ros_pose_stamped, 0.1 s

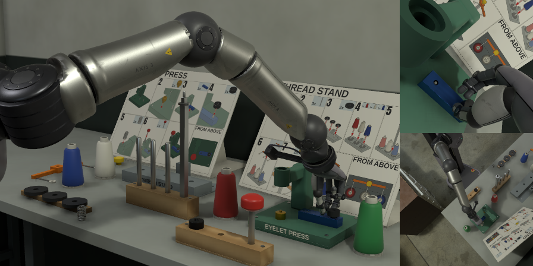R 571 -476 54, 1 0 -100, 95 -30 0, 16, tips 12 30 102, 19 57 105, 5 59 104, -9 34 52. Base. Camera -644 -742 461, 89 40 -20, 41 -91 1
pose: {position: {x: 0.5709, y: -0.4764, z: 0.0545}, orientation: {x: 0.807, y: 0.590, z: 0.003, w: 0.001}}
gripper: {position: 0.0159}
thumb: {thumb_x: 0.0116, thumb_y: 0.0298, thumb_z: 0.1021}
index: {index_x: 0.0191, index_y: 0.0573, index_z: 0.1046}
middle: {middle_x: 0.0051, middle_y: 0.0592, middle_z: 0.1041}
ring: {ring_x: -0.0086, ring_y: 0.0339, ring_z: 0.0525}
base: {forward: 0.0000, left: 0.0000, turn_left: 0.000}

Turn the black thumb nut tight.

pose: {position: {x: 0.5542, y: -0.4939, z: 0.0541}, orientation: {x: 0.807, y: 0.590, z: 0.003, w: -0.001}}
gripper: {position: 0.0221}
thumb: {thumb_x: 0.0126, thumb_y: 0.0188, thumb_z: 0.1041}
index: {index_x: 0.0201, index_y: 0.0603, index_z: 0.1055}
middle: {middle_x: 0.0051, middle_y: 0.0602, middle_z: 0.1051}
ring: {ring_x: -0.0086, ring_y: 0.0339, ring_z: 0.0555}
base: {forward: 0.0004, left: 0.0001, turn_left: 0.001}
